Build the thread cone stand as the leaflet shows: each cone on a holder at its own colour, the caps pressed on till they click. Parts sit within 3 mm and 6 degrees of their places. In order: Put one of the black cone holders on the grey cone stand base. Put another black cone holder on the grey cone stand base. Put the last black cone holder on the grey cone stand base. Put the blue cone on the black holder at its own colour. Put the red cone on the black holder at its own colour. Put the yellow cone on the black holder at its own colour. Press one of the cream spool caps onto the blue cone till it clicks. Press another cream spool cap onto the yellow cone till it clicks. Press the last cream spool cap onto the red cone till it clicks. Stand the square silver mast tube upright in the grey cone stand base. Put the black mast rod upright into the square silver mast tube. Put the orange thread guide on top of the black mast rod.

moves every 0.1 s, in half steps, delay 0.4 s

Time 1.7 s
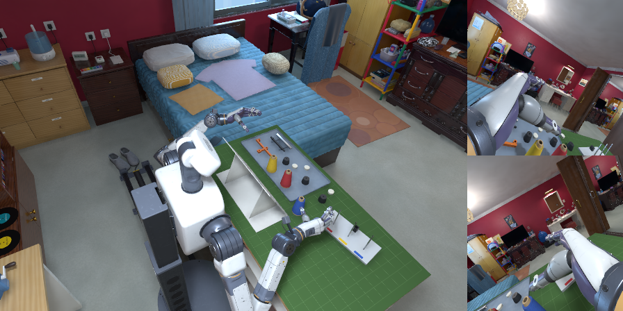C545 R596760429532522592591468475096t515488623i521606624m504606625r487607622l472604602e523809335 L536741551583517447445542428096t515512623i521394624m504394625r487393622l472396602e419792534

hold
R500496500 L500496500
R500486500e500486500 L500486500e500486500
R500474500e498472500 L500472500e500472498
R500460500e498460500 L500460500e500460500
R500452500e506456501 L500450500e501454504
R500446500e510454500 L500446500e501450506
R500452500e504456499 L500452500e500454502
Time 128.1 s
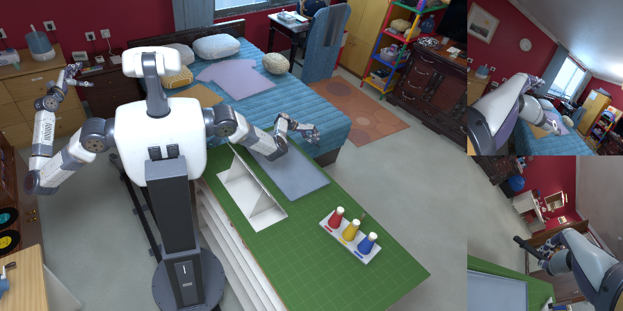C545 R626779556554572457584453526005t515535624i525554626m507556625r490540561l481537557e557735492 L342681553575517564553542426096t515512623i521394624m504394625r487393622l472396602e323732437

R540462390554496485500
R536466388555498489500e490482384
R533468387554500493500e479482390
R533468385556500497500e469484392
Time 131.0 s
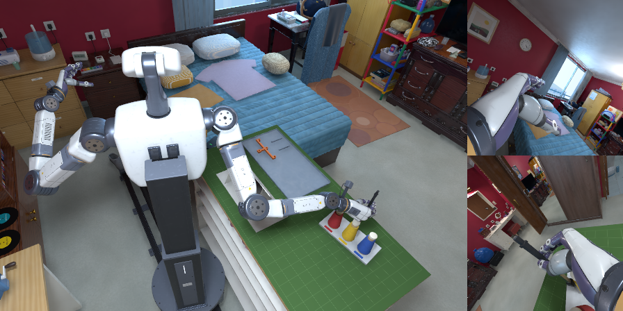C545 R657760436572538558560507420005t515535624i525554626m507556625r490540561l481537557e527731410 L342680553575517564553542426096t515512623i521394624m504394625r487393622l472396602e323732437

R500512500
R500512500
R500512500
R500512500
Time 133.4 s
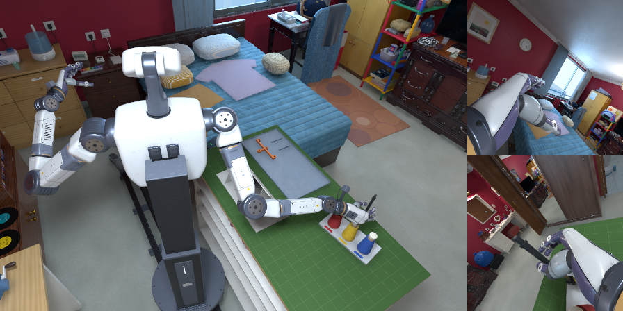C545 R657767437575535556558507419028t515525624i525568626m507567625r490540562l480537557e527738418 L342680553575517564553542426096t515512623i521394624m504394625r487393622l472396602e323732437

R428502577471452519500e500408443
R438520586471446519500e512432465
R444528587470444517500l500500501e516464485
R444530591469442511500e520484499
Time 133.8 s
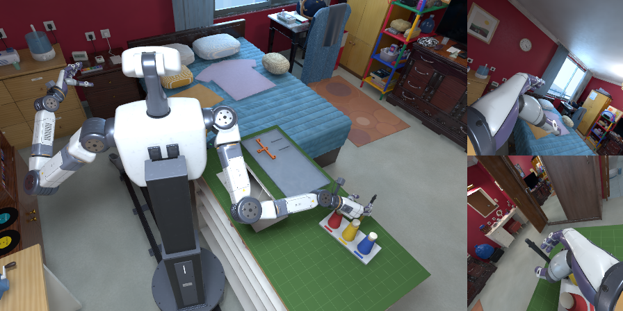C545 R645757439568542560564505424042t515518624i524576626m506575626r491540565l479538558e519726404 L342680553575517564553542426096t515512623i521394624m504394625r487393622l472396602e323732437

R445530593469440507500e525492506
R444530591470440505500e532494509
R446532590472440503500e539496512
R446532590476438500500e543496515
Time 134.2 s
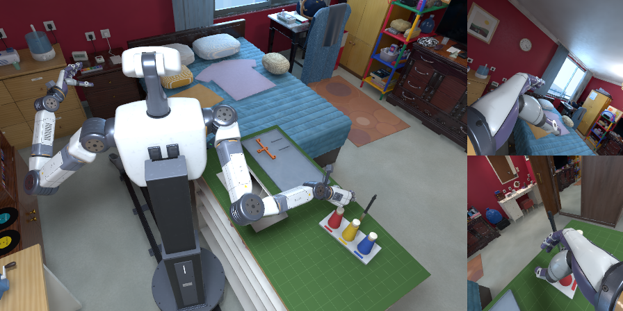C545 R631760456538563568587502450043t515518624i524576626m506575626r490541566l479539559e520714396 L342681553575517564553542426096t515512623i521394624m504394625r487393622l472396602e323732437

R445534593475438498500e544504521
R445534593477438494500e540522530
R443532593478438492500e533540539
R441532593480438491500e526552548
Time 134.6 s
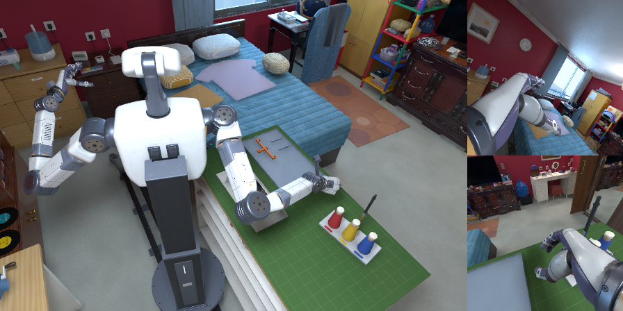C545 R618767475507578563599499490043t515518624i524576626m506575626r490541566l479539560e526713398 L342681553575517564553542426096t515512623i521394624m504394625r487393622l472396602e323732437

R443532593484438489500e522558555
R443534593486438488500e519564564
R441534593485438486500e528554566
R441532593487438484500e543528560
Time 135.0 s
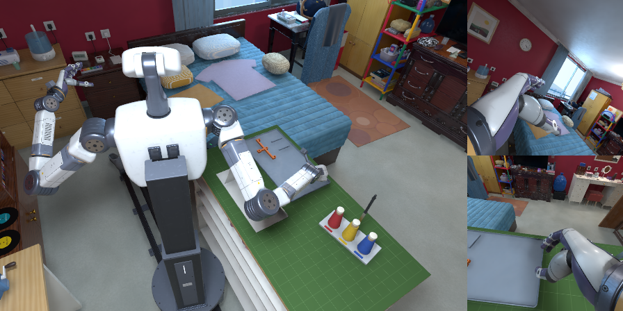C545 R605775494485587546594498535043t515518624i524576626m506575626r490541566l479539560e534718404 L342680553575517564553542426096t515512623i521394624m504394625r487393622l472396602e323732437

R441532593489436484500
R441534591491438483500
R441534591493438483500
R438532590495440483500
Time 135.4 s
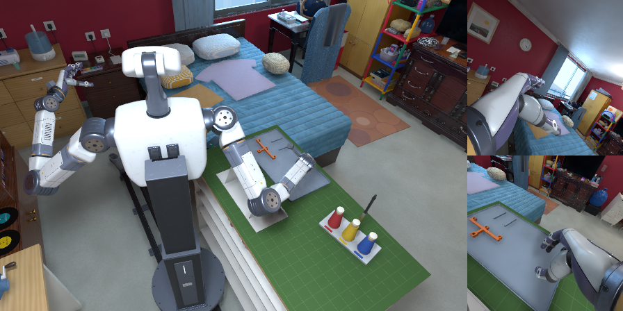C545 R593782512476593527570497572043t515518624i524576626m506575626r490541566l479539560e538730416 L342681553575517564553542426096t515512623i521394624m504394625r487393622l472396602e323732437

R437532592495438483500
R437534592497438482500
R439534592499438482500
R438536590501440484500
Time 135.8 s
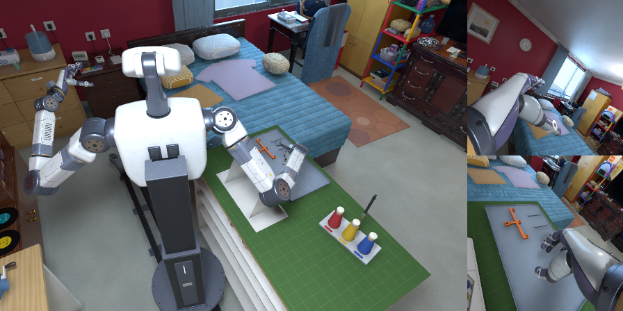C545 R580789531479597510530497595043t515518624i524576626m506575626r490541566l479539560e551731430 L342680553575517564553542426096t515512623i521394624m504394625r487393622l472396602e323732437

R438534588502444486500
R439536583502458487500
R444536578503470491500
R456534562503484495500
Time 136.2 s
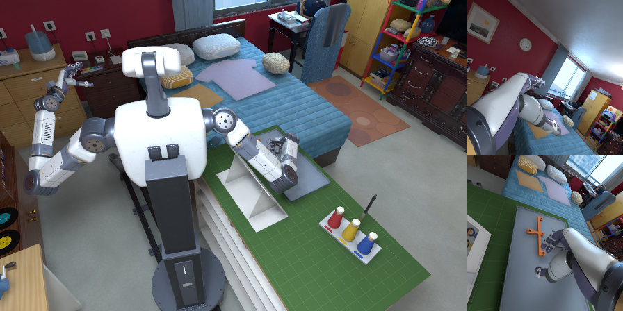C545 R568796550490600500485498599043t515518624i524576626m506575626r490541566l479539560e560732449 L342680553575517564553542426096t515512623i521394624m504394625r487393622l472396602e323732437

R469530544502494500500
R483520521
hold
hold
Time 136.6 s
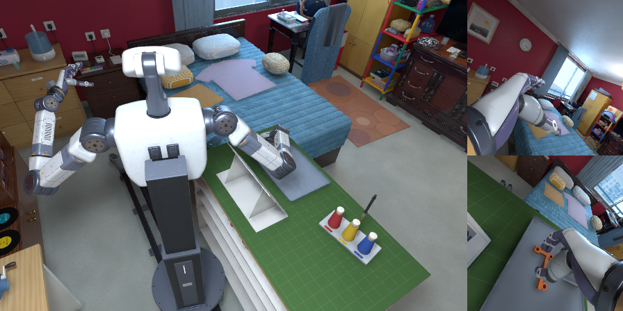C545 R556804568500600499454501589043t515518624i524576626m506575626r490541566l479539560e561735470 L342680553575517564553542426096t515512623i521394624m504394625r487393622l472396602e323732437

R500500498
hold
R500508500t500505501i500494500m500494500
R500520500
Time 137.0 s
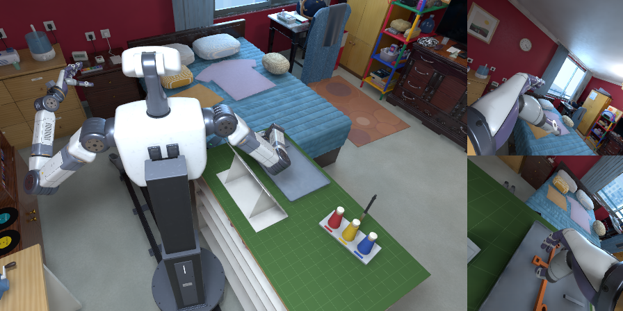C545 R552808574500600500452500588043t515518624i524576626m506575626r490541566l479539560e557738476 L342681553575517564553542426096t515512623i521394624m504394625r487393622l472396602e323732437

R500528500t500505500i500494500m500494500
R500528500t500506500i499494500m500494500
R500520502t500506500i500494500m500494500
R500514500t500505500i500494500m500494500
